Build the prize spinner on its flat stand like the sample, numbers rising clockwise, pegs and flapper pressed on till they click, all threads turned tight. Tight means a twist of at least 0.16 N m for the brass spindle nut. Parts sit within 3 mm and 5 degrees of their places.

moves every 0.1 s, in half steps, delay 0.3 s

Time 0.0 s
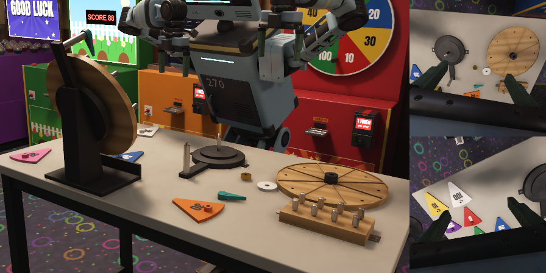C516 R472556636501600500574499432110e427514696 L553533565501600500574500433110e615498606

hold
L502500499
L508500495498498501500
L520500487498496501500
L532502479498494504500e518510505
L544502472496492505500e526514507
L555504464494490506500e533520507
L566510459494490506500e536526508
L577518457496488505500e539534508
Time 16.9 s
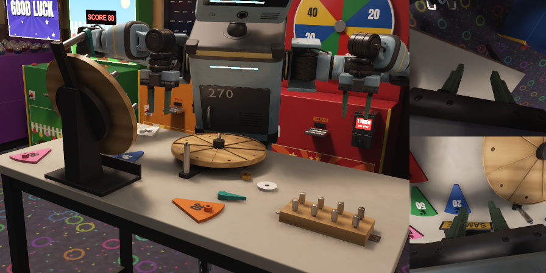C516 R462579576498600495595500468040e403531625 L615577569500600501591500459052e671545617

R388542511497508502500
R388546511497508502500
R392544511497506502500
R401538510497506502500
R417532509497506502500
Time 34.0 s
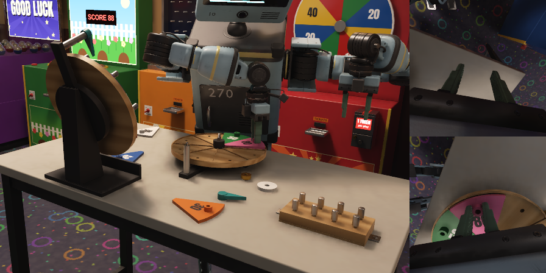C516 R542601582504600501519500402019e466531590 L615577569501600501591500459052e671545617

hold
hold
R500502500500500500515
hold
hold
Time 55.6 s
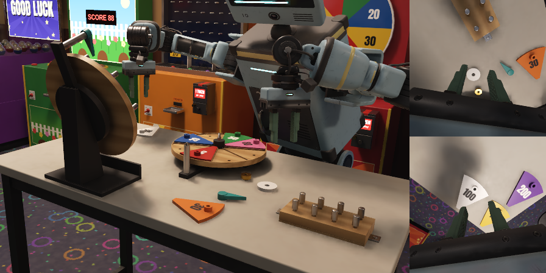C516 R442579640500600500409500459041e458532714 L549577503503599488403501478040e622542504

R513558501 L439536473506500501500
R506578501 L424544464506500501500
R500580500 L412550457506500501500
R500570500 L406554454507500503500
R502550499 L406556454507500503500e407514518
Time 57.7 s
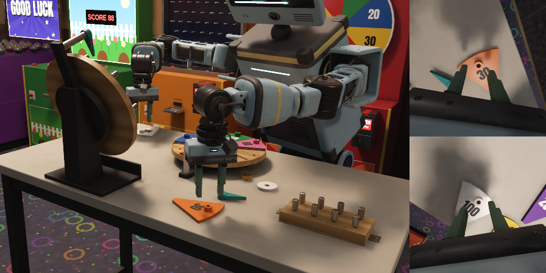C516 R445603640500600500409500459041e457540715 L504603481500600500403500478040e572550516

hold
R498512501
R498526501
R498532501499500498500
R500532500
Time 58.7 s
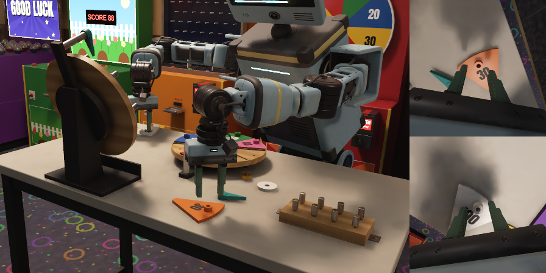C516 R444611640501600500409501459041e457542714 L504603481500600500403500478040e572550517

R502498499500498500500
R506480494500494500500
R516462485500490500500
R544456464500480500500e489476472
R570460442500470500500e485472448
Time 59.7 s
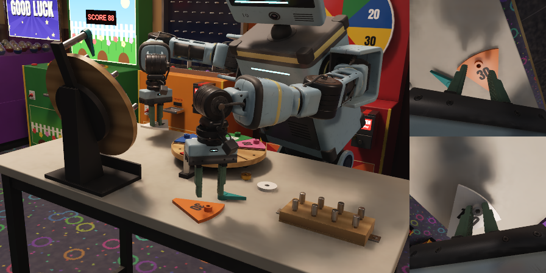C516 R461601626501600500423500437019e454537704 L504603481500600500403500478040e572550516

R595470419499462498500
R595470419499462498500
R596470420500462500500e527476384
R594470421500460500500e538470387
R596468420499460498500
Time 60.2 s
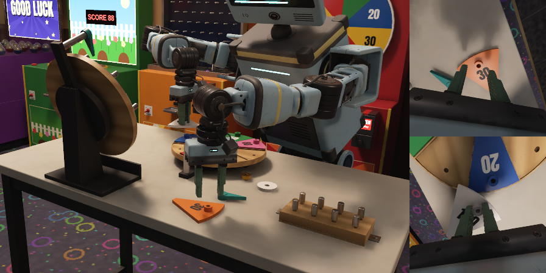C516 R487593604501600500450500413019e452530675 L504603481500600500403500478040e572550516

R596468420499462498500
R594472421500462500500
R596474420500462500500
R596480420500462500500e575492410
R594500421497462499500e582502413
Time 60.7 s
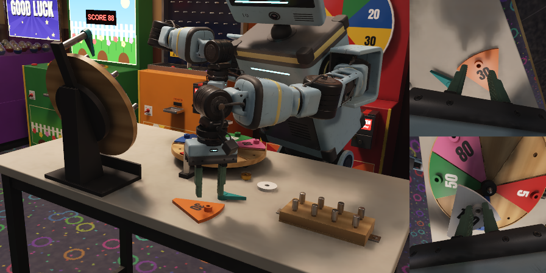C516 R513584582501600500486501401019e463524644 L504603481500600500403500478040e572550516

R589524428497462499500
R565556446500464500500
R537574466498470501500
R516566485497478499500
R502546496499486498500
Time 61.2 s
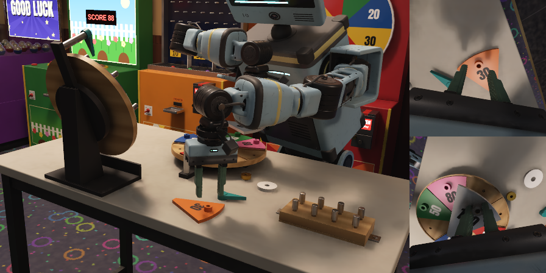C516 R538585561501600501522501402019e484525619 L504603481500600500403500478040e572550516

R500522500
R498508501
hold
hold
R490504499497500495500
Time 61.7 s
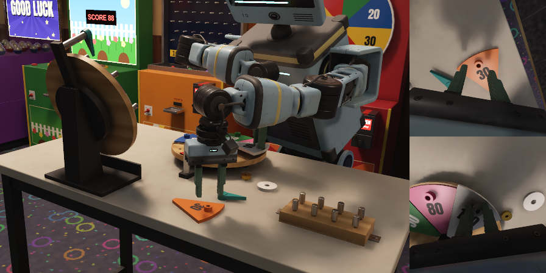C516 R541597558501600500536500407019e489534613 L504603481500600500403500478040e572550516

R483508499495502492500
R486510500496502493500
R494512502
R498510501501500502500
R497506502502500503500
R495504503
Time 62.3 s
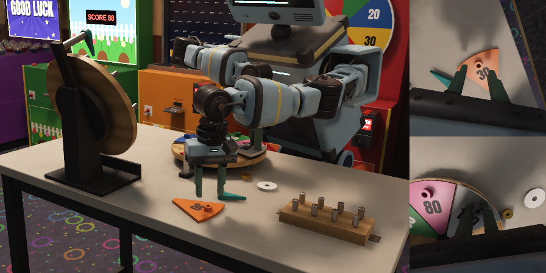C516 R539599558505600497535496406019e485535615 L504603481500600500403500478040e572550516

R495502503502500503500
R497504502502500503500
R500506500503500505500
R502506499
R502504499502500503500
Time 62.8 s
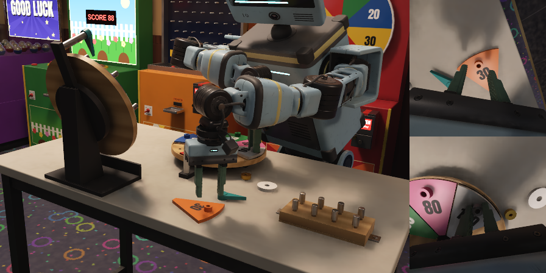C516 R538601559504600499535497406019e485536615 L504603481500600500403500478040e572550516

R502502499
hold
hold
R500504500500500500515 L499514498
L497528499
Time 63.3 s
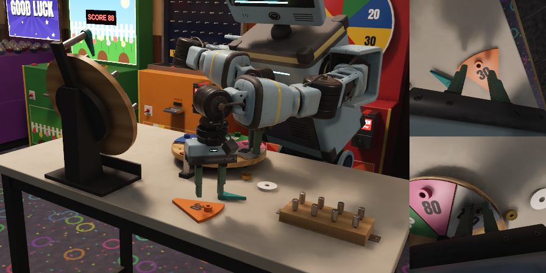C516 R538602558500600501535501406019e487536614 L504603481500600500403500478040e572550516

L497534499
R500496500 L497530499
R500478500 L500528500
R497456502500502500506 L500524500498500501460
R478440517500508500500
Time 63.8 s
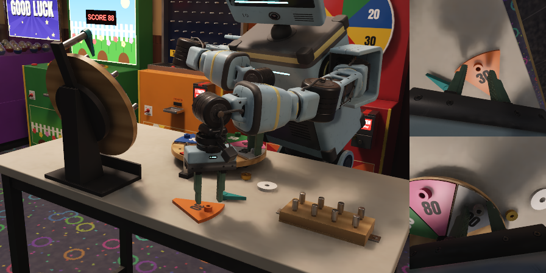C516 R538602558500600501535501406034e487536614 L503608481500600500403500478040e572553517

R455434537500514500500 L502504499
R430450558500516500500e434462567
R410476571500516500500e424476581 L498500501
R403496575500516500500e424492588
R403510578500518500500e427504596 L498496501
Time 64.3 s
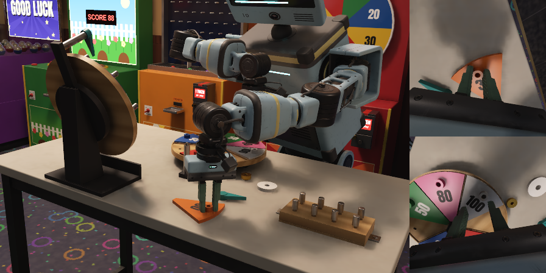C516 R535592561500600501531501405040e482529619 L504612481500600500403500478019e572555517

R404514580502518499500e434508600 L501478502501494497500
R403514578502516499500e444510604 L501454504500484500500
R403516578501516502500e451510608 L499424513500470500500
R404516580501518502500 L502406525500458500500
R403514578503518501500 L501402552500450500500
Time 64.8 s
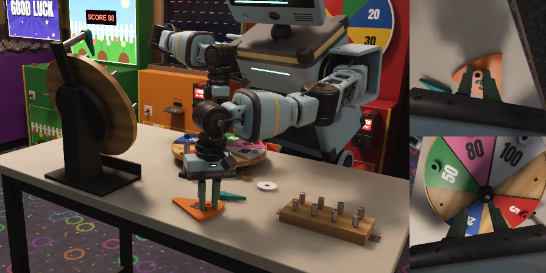C516 R508588583501600500514500401040e462527644 L503611481501600500403501476019e571554517

R403516578502516499500 L502418580502446499500e523466485
R404514577500516500500 L502440602502444499500e520476487
R404514580501518502500 L502462616502442499500e518488491
R403514578501518502500 L502480623502442499500
R403514575501516502500e510516592 L501490626502444499500
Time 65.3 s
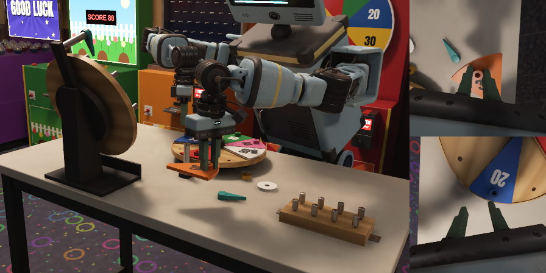C516 R481592605501600500498500400040e452532675 L503588492500600499420499440019e577545514

R403514578503516501500e514514584 L501496626502444499500
R403514578500516500500e517514577 L501496626503444501500e482494509
R406516579500518500500 L501496626503444501500e474482515
R406514579501518502500 L501494629503444501500e465484520
R403514578501516502500 L501496629502444499500e455490527
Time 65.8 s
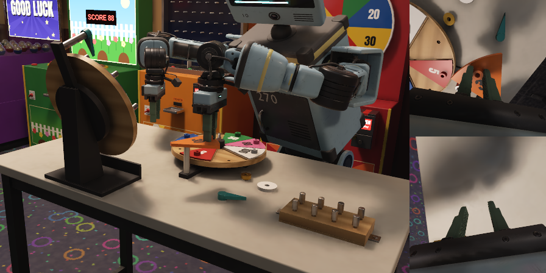C516 R455596626501600500482500402040e453537702 L504582525500600499463499407019e579544513

R404514577501516502500 L501496626502444499500e451490532
R415512570501516502500 L501494626503442501500e449488538
R429510559500514500500 L501494626503442501500e444486546
R448508541500510500500 L501498626502444499500e441486553
R467506526 L503504625502444499500e442488557
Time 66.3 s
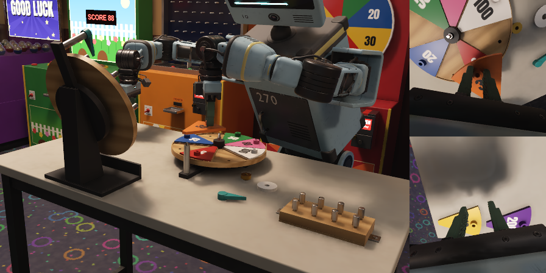C516 R429601648501600500467500406040e458541718 L505581559500600499515499401019e569540519

R484502513501502502500 L502518620503444501500
L501538612500444500500
L501556585500448500500
L501568557501456502500
L500560526503468501500
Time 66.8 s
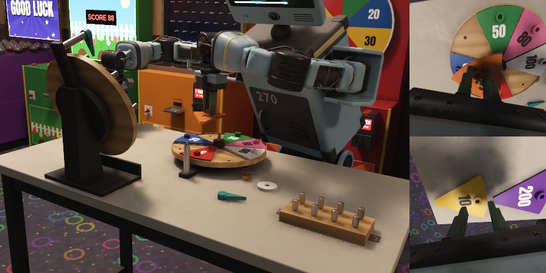C516 R416602658501600500459500409040e459542720 L506582593500600500564500423019e553537533

L501542509502480499500
L501522502500490500500
hold
hold
hold
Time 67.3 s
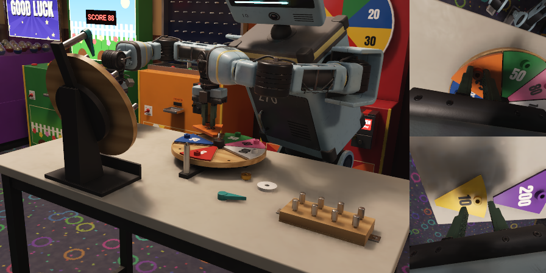C516 R416602658501600500459500409040e459542720 L506596607500600500586500449019e547544541

L506506494506502501500
L512512492508502502500
L508514495506502501500
L502514499
L501510497
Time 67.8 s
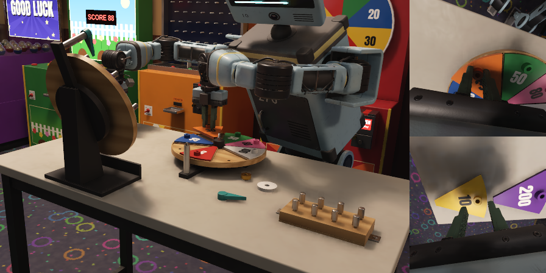C516 R416602658501600500459500409040e459542720 L506598607500600501587501451019e547545540

L501506494497500499500
L500504493
L501502494497500499500
L501504497494500499500
L500506500493500500500
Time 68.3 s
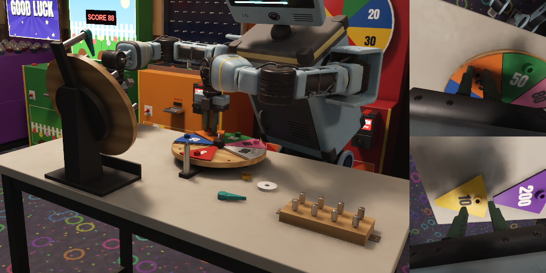C516 R416602658501600500459500409040e459542720 L508601606499600503587502450019e549547538

L498506501494500499500
L499504503
hold
hold
R500514500 L500502500500500500515
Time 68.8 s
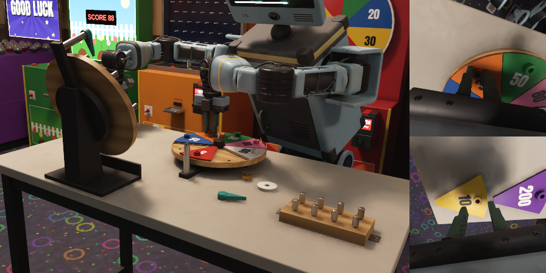C516 R416602658501600500459500409040e459542720 L508602605500600499587499450019e548547540

R502530499
R500536500
R499532498 L500496500
R500530500 L500478500500502500500
R500524500498500501460 L503456491500504500496e506470494
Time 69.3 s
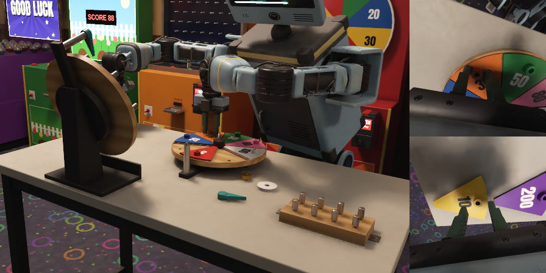C516 R417606658501600500459501409040e459543720 L508602605500600499587499450034e548547540

R500514500 L514444462500510500500e524466470
L524444427500516500500e547470443
L534462399500518500500e568484425
L540480383500518500500e582496420
L542494377500520500500e595506419
